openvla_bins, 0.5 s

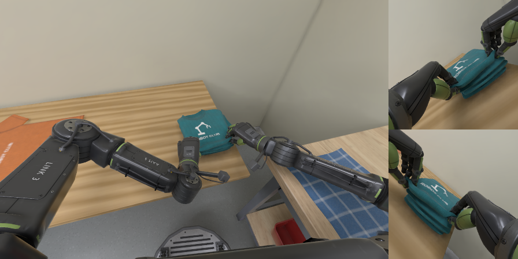R 146 36 640, -33 24 91, -48 -87 6, 3, tips 14 37 125, 18 54 126, 4 54 126, -13 47 122, -27 49 110. L 4 76 607, 7 16 98, 4 99 -16, 3, tips 16 -35 125, 21 -52 126, 4 -53 126, -13 -47 121, -28 -49 109. Base. Head -5 50. Camera 593, 0 -64 -77

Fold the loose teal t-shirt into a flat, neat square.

124 104 120 111 130 134 0 128 128 128 128 128 128 128 128 128 128 128 128 128 128 128 123 102 121 115 138 121 0 128 128 128 128 128 128 128 128 128 128 128 128 128 128 128 128 128 128 128 128
